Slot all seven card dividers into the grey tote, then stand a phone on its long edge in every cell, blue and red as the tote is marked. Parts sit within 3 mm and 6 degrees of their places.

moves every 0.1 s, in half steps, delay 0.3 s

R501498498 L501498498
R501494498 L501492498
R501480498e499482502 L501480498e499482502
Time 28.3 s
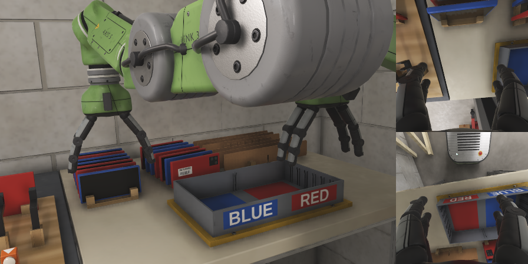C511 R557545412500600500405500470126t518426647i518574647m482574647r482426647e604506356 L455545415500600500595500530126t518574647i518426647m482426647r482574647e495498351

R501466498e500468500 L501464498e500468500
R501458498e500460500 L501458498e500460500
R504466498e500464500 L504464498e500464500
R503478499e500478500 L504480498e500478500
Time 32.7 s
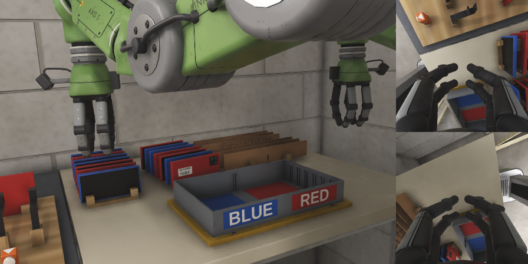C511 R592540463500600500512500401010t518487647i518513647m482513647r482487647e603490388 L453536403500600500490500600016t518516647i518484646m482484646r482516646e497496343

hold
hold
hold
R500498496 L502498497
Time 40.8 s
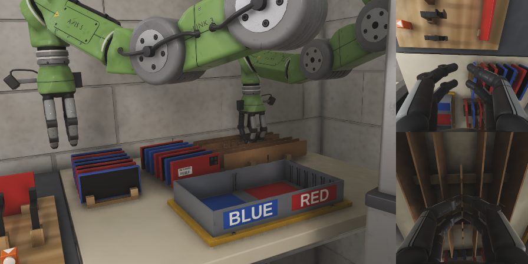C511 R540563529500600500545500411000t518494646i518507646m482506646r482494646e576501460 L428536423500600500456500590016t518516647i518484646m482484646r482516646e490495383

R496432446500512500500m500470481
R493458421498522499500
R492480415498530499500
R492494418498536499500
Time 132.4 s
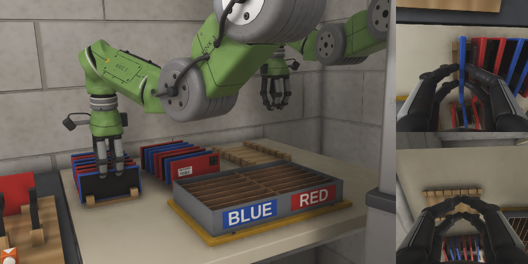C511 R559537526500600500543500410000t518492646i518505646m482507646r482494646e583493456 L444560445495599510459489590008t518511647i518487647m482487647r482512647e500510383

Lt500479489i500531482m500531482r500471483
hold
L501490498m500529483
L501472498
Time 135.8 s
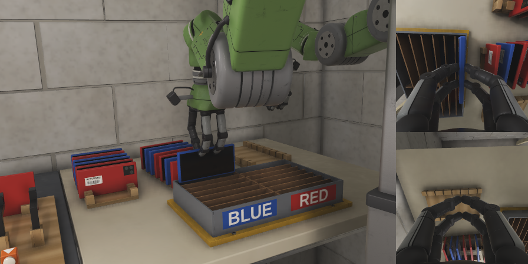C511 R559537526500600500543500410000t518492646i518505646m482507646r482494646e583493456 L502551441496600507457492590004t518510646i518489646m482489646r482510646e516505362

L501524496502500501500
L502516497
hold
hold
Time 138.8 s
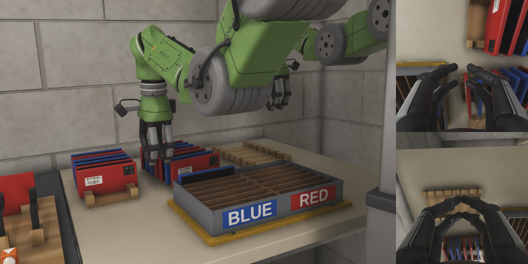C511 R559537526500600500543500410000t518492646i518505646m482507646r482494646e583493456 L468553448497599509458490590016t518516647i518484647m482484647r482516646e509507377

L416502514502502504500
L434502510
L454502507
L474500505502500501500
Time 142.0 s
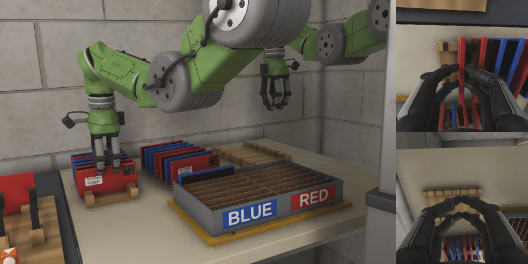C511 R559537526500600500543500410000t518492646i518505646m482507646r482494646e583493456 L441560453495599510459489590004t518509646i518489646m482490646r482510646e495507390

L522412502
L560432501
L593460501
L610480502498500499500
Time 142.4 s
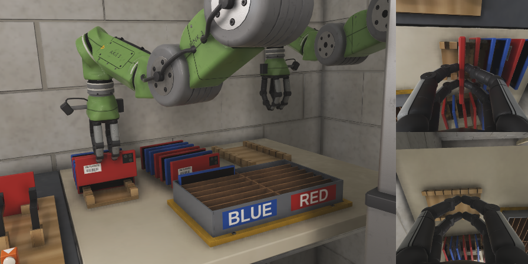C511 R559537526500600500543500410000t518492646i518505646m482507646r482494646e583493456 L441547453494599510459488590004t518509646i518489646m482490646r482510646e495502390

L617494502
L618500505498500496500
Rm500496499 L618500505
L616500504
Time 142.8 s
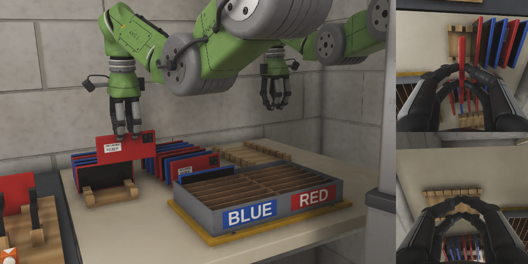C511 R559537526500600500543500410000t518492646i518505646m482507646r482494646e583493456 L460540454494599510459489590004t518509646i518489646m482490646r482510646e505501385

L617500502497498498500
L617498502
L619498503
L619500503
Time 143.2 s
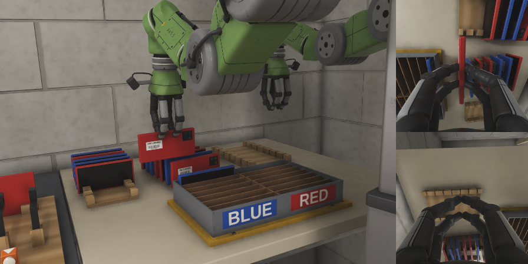C511 R559537526500600500543500410000t518492646i518505646m482507646r482494646e583493456 L482540455495599509459489590004t518509646i518489646m482490646r482510646e510500380

L617502502
L617502502500500497500
L612504503498500496500
L602506503
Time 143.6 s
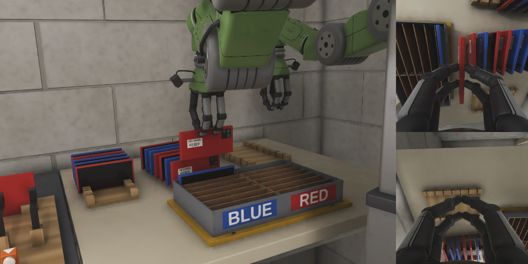C511 R559537526500600500543500410000t518492646i518505646m482507646r482494646e583493456 L506540457495600508458491590004t518509646i518489646m482490646r482510646e514498377

L584506502
L564506499
L538504499
L517500498
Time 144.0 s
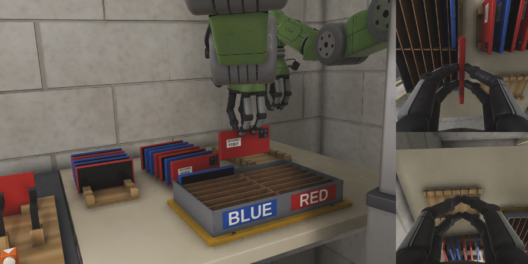C511 R559537526500600500543500410000t518492646i518505646m482507646r482494646e583493456 L531542458496600507457492590004t518509646i518489646m482490646r482510646e518496380

L502498497
hold
hold
hold
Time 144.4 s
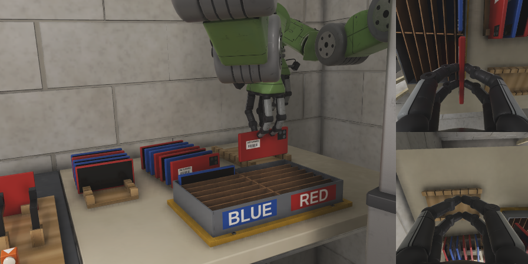C511 R559537526500600500543500410000t518492646i518505646m482507646r482494646e583493456 L538543458496600507457492590004t518509646i518489646m482490646r482510646e519496381

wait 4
L498498496
L498498496500498500500
hold
hold
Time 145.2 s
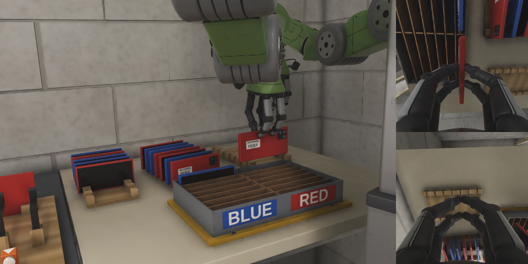C511 R559537526500600500543500410000t518492646i518505646m482507646r482494646e583493456 L538543458497600507457492590004t518509646i518489646m482490646r482510646e519496381

L497508498500502500500
L494522498498502499500
L497536498498502499500e500522500
Re500494500 L500546497
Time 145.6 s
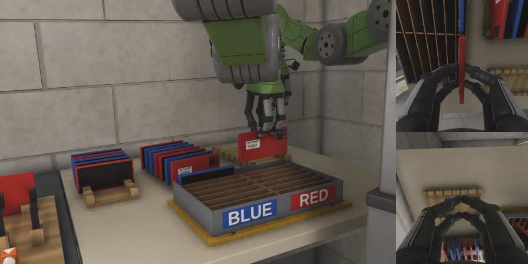C511 R559537526500600500543500410000t518492646i518505646m482507646r482494646e583493456 L537543458497600507457492590004t518509646i518489646m482490646r482510646e519497381

L501550496502500501500
L501548496
L499544494504500501500
L501534496
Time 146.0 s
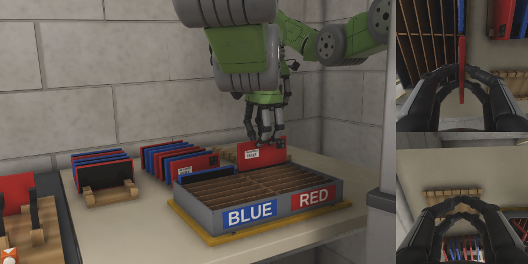C511 R559537527500600500543500410000t518492646i518505646m482507646r482494646e583492456 L537551458497600506458494590004t518509646i518489646m482490646r482510646e519501381

L501522496
L500514497
L500506497
hold
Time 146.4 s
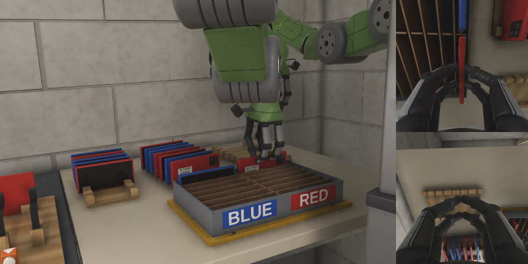C511 R559537526500600500543500410000t518492646i518505646m482507646r482494646e583492456 L537559458496600507458492590004t518509646i518489646m482490646r482510646e518504379

hold
L500500497t500483492i500525487m500524488r500477488
Lt500494498i500509497m500508497r500492497
Lt500501500i500499500m500499500r500501500
Lt500501500i500499500m500499500r500501500
Lt500502500i500499500m500499500r500501500
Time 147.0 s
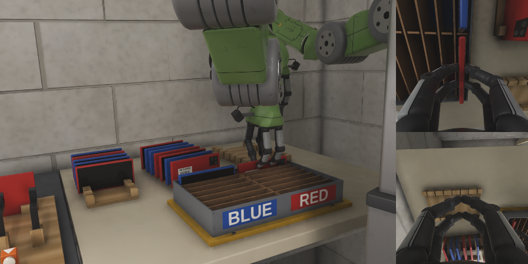C511 R559537526500600500543500410000t518492646i518505646m482507646r482494646e583492456 L537561458496600508458491590006t519510647i518489647m482489646r482511646e518505379

Li500498500m500498500r500502500
Lt500503499i500497499m500497499r500503499
hold
Li500499500m500499500r500501500
Lt500501500
Lm500500501r500500501
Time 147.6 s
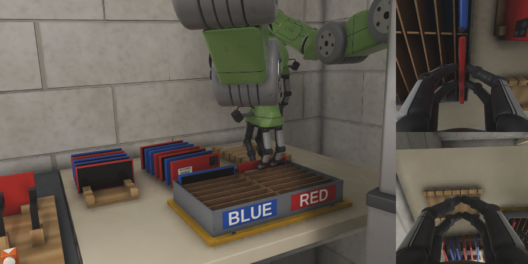C511 R559537526500600500543500410000t518492646i518505646m482507646r482494646e583493456 L537562458496600508458492590013t518514646i518485646m482485646r482515646e518505379

L500496497m500499500r500501500
L500492497i500499500r500501500
L500488500
L500482500
L498472499
L494466498
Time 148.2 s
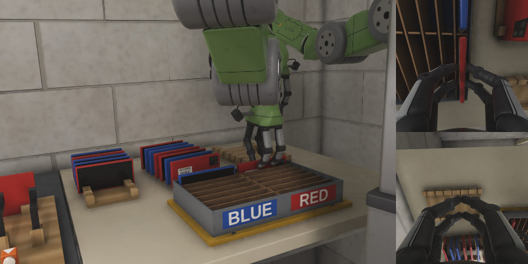C511 R559537526500600500543500410000t518492646i518505646m482507646r482494646e583492456 L537560458497600508458491590015t518515646i518484647m482484646r482516646e518504379

L467474500
L436488501
L409496500
L398498502
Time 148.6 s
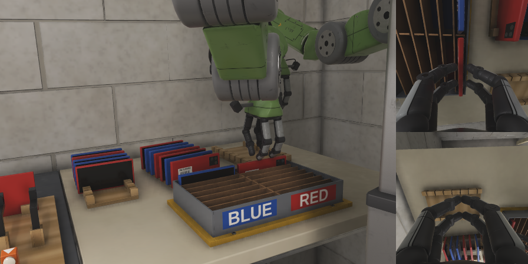C511 R559537526500600500543500410000t518492646i518505646m482507646r482494646e583492456 L534555458497600508458491590015t518515646i518484647m482484646r482516646e518503379

L392496502502500501500
L392496502
L393496501
L394496504502502504500
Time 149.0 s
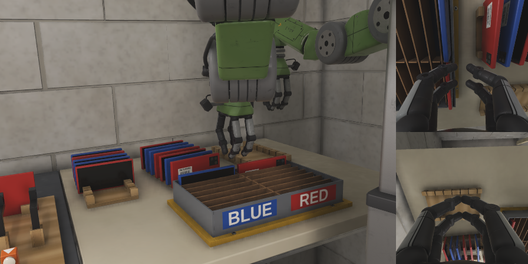C511 R559537526500600500543500410000t518492646i518505646m482507646r482494646e583492456 L517554459497600508458492590015t518515646i518484647m482484646r482516646e516503378

L394496504
L392496502
L393496501
Rm500497498 L392496502
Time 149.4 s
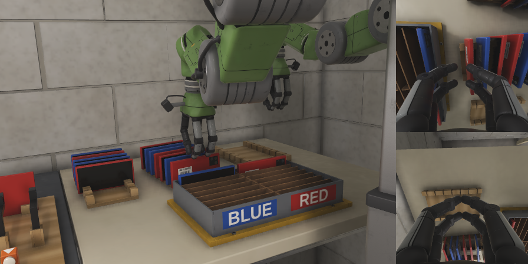C511 R559537526500600500543500410000t518492646i518505646m482507646r482494646e583493456 L491553460497600509459491591015t518515646i518484647m482484646r482516646e512504380

L392496502503500502500
L392496502
L395496502
L396498503
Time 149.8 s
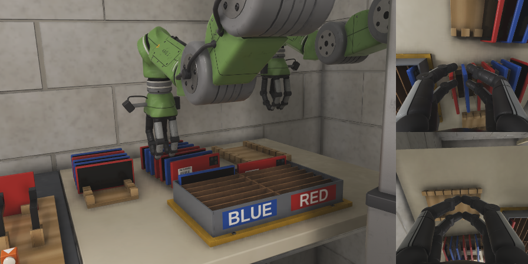C511 R559537526500600500543500410000t518492646i518505646m482507646r482494646e584493456 L472553460497600509459491591015t518515646i518484647m482484646r482516646e507504385

L405500502
L418502502
L438502502
L459502501
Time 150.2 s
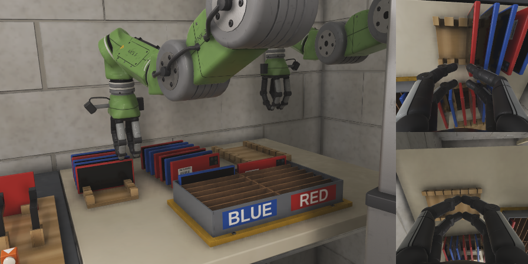C511 R559537526500600500543500410000t518492646i518505646m482507645r482494646e584493456 L449553461497599510459490591015t518515646i518484647m482484646r482516646e498503392

L480500500
hold
L501498498
hold
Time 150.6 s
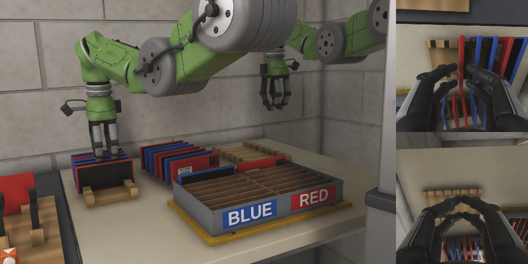C511 R559537526500600500543500410000t518492646i518505646m482507645r482494646e584493455 L437554461496599510459489591015t518515646i518484647m482484646r482516646e490501397

Rm500496499
hold
hold
hold
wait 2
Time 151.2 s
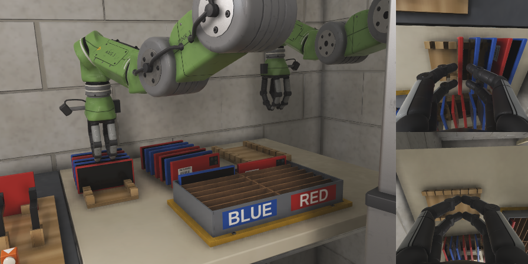C511 R559537526500600500543500410000t518492646i518505646m482507646r482494646e584492456 L437554461496599510459489591015t518515646i518484647m482484646r482516646e490501397

L503498500
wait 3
L501510496
L502522494502500501500
L502526494
L502522497
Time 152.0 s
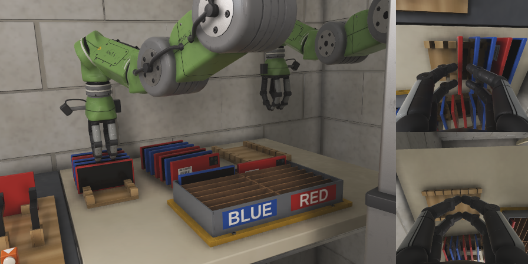C511 R559537526500600500543500410000t518492646i518505646m482507646r482494646e584492456 L437554461496599510459489591015t518515646i518484647m482484646r482516646e490501397

L501514498
L500508500
Ri500497499 L500502500
hold
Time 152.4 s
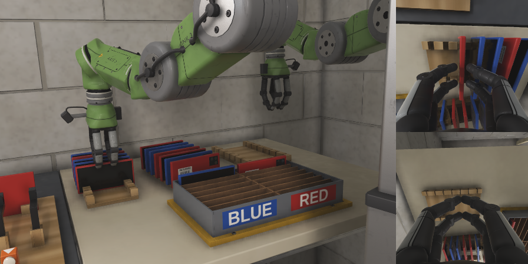C511 R559537526500600500543500410000t518492646i518505646m482507646r482494646e584492455 L438559461495599510459489590015t518515646i518484647m482484646r482516646e491503396

hold
hold
Ri500497498 Lt500496500i500505500m500504500r500496500
hold
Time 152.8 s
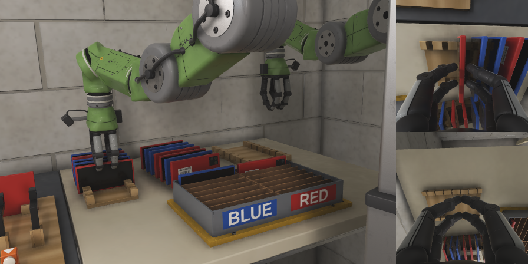C511 R559537526500600500543500410000t518493646i518506646m482507646r482494646e584492456 L438560461495599511459488590015t518515646i518484647m482484646r482516646e491504396

Li500505500m500504500r500496500
Li500505500m500504500r500496500
Lt500501500i500501500m500502500r500496500
Lt500496498i500508496m500506497r500493497
Lt500487494i500519490m500518491r500482491
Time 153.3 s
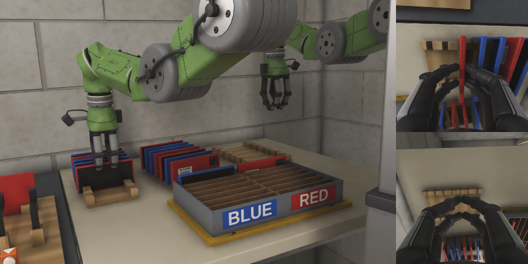C511 R559537526500600500543500410000t518493646i518506646m482507646r482494646e584492456 L438560461495599511459488590008t518512646i518488647m482488647r482512647e491504396

Lt500479490i500529483m500528484r500471483
Lt500479489i500530482m500530483r500470482
Lr500471483
L501490498
L501474498
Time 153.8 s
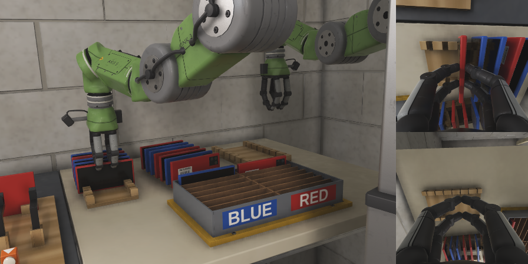C511 R559537526500600500543500410000t518493646i518506646m482507646r482494646e584493456 L438560461495599510459488590005t518510646i518490646m482489646r482510646e491504396

L501448498
L501420498
L518412496
L549428492
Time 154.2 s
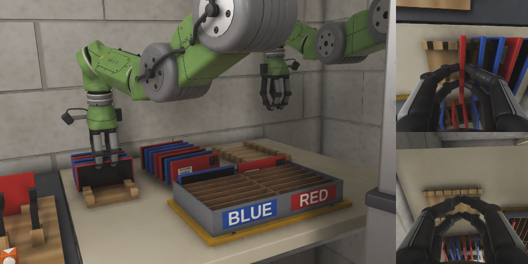C511 R559537526500600500543500410000t518493646i518506646m482507646r482494646e584492455 L438558461495599510459488590004t519510645i518490646m482490645r482510646e491503396

L580456488498500499500
L601480487
L611494487
Ri500496499 L612498486497500498500
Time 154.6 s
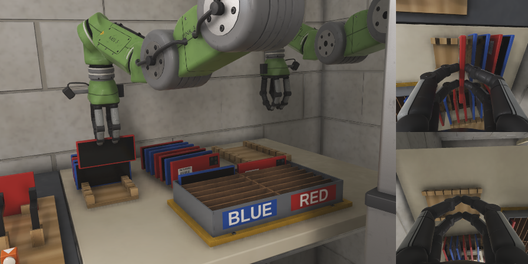C511 R559537526500600500543500410000t518493646i518506646m482507646r482494646e584492455 L444541460494599511459488590004t519510645i518490646m482490645r482510646e495498393

L612500486e544506463
L612500486e539506467
L611502487498498496500
L612500486
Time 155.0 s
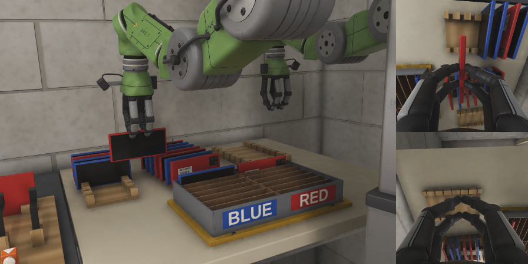C511 R559537526500600500543500410000t518493646i518506646m482507646r482494646e584493456 L467540458494599510459488590004t519510645i518490646m482490645r482510646e506499385

L612500486
L614498487
L614500487497500498500
Re499498502 L612502486e511502489
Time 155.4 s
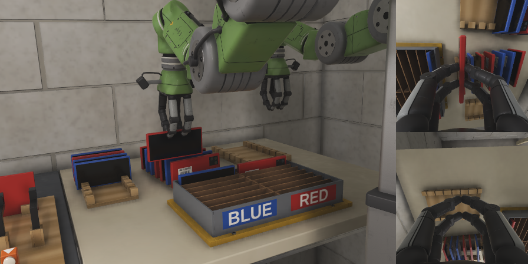C511 R559537526500600500543500410000t518493646i518506646m482507646r482494646e583493456 L490540456495599510458489590004t519510645i518490646m482490645r482510646e513499377

L612502486e509502495
L612504486500498497500e510498497
L607504486e509494502
L597508486497500498500
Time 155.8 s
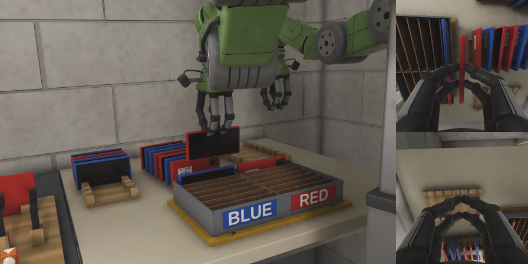C511 R559537526500600500543500410000t518493646i518506646m482507646r482494646e583492456 L510540454495600508458490590004t519510645i518490646m482490645r482510646e515498374

L578508487
L557508491
L535504494
hold
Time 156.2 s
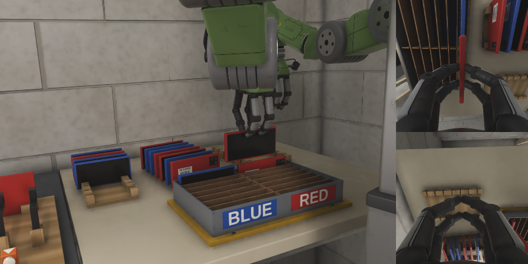C511 R559537526500600500543500410000t518493646i518506646m482507646r482494646e583492456 L534541452495600507457491590004t519510645i518490646m482490645r482510646e517498375

L504500495
hold
L501498496501500498500
L500498497
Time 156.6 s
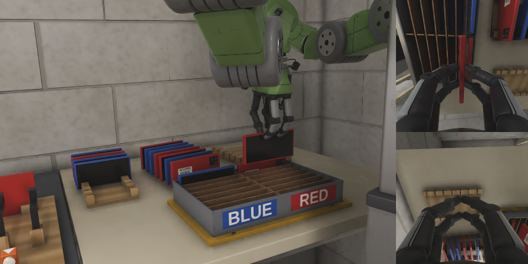C511 R559537526500600500543500410000t518493646i518506646m482507646r482494646e583492456 L540542451496600507457492590004t519510645i518490646m482490645r482510646e518498376

hold
hold
hold
hold
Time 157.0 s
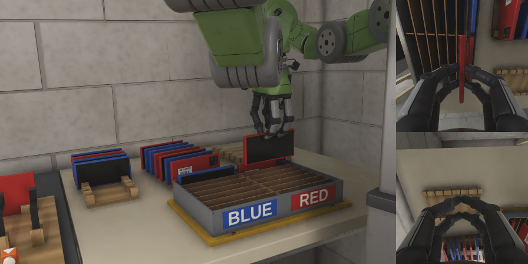C511 R559537526500600500543500410000t518493646i518506646m482507646r482494646e583492456 L540543451497600508457492590004t519510645i518490646m482490645r482510646e518498375

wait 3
L500508500
L502520504502500501500
L502536501
L501544498503500502500
L502550494505500504500
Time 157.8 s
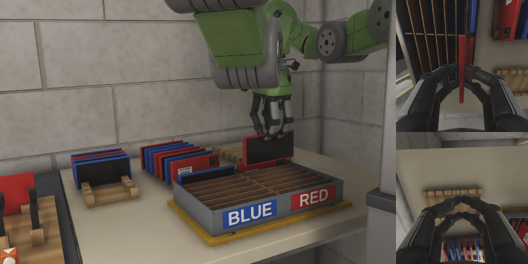C511 R559537526500600500543500410000t518493646i518506646m482507646r482494646e583492456 L540545452496600508457492590004t519510645i518490646m482490645r482510646e518499376

L502550494506500502500
L502542491508500503500
L502532491508500503500
L502522494
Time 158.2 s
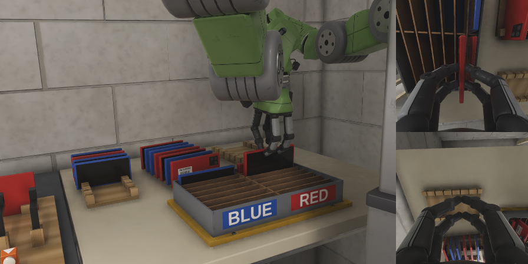C511 R559537526500600500543500410000t518493646i518506646m482507646r482494646e584492456 L540555452494599510457489590004t519510645i518490646m482490645r482510646e517504374

L500516497503500500500
hold
L500502497
hold
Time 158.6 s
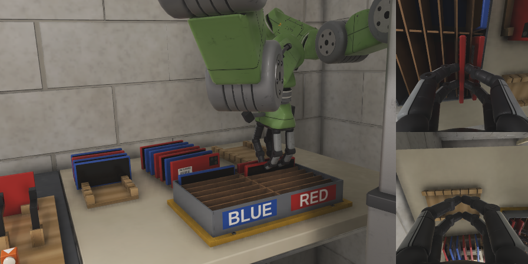C511 R559537526500600500543500410000t518493646i518506646m482507646r482494646e584492456 L541561451493599513457485589004t519510645i518490646m482490645r482510646e517506372

hold
Lt500485492i500523488m500522488r500478488
Lt500495498i500508497m500508497r500492497
Lt500501500i500499500m500499500r500501500
Lt500501500i500499500m500499500r500501500
Lt500502500i500499500m500499500r500501500
Li500499500m500499500r500501500
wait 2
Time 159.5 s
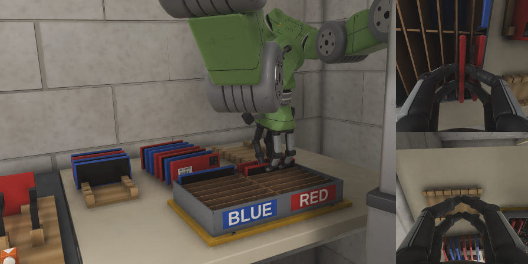C511 R559537526500600500543500410000t518493646i518506646m482507646r482494646e583492456 L541561451493599513457485589009t519512646i518487646m482487646r482512646e517506371

hold
L498496499
L500492500
L499488502
L498484503
L498472503
L493464502
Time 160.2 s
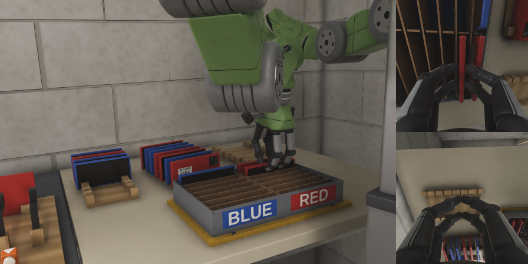C511 R559537526500600500543500410000t518493646i518506646m482507646r482494646e583492456 L541561451493599513457485589010t519513646i518487646m482487646r482513646e517506371

L464474505t500501500i500499500m500499500r500502500
L430488509t500502500i500498500m500498500
L405496512r500502500
L392496515t500502501
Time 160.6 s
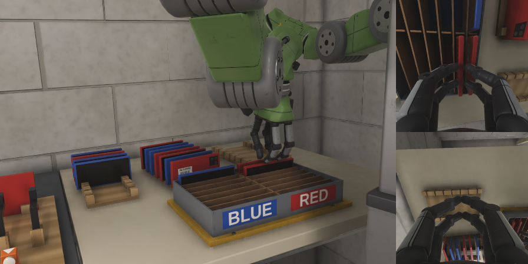C511 R559537526500600500543500410000t518493646i518506646m482507646r482494646e583492456 L540556452493599514457485589010t519513646i518487646m482487646r482513646e517504372

L387498516499502502500i500499500
L387496516r500501500
L387496516499500502500
Ri500497498 L387496516
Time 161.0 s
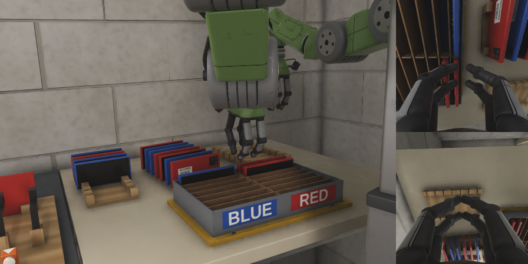C511 R559537526500600500543500410000t518493646i518506646m482507646r482494646e584492456 L519554455494599513457486589015t519515646i518485646m482485646r482515646e515505372

L385496517499500502500
L385496517
Ri500497499 L385496517m500499500
L387496516499500502500
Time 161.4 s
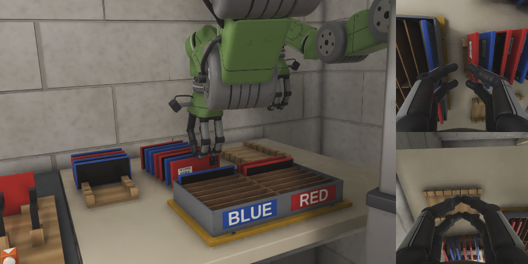C511 R559537526500600500543500410000t518493646i518506646m482507646r482494646e584492456 L498553458495599512458487590016t519516647i518484646m482485646r482516646e514505376

L387496516
L385496517
L385496517
L388498517500502500500
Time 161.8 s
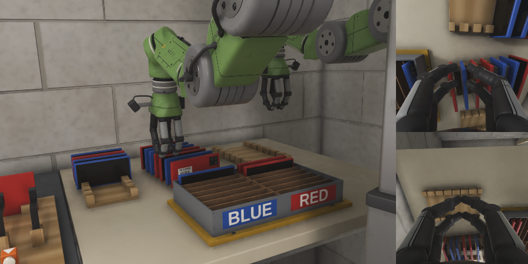C511 R559537526500600500543500410000t518493646i518506646m482507646r482494646e584492455 L471553463495599511458488590016t519516647i518484646m482484646r482516646e505504388

L397500516
L409500513500500503500
Ri500496499 L431500510
L454500507
